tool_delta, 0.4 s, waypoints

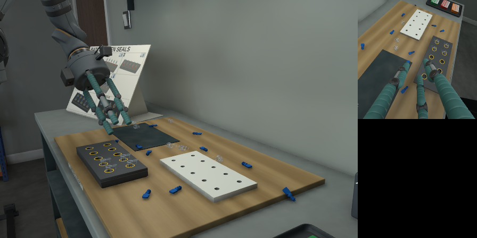R -165 195 749, 47 74 -49, -2 -54 -84, 44. Base. Camera 278, -1 25 97, 100 4 0

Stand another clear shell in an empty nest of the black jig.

R526425462536471538500
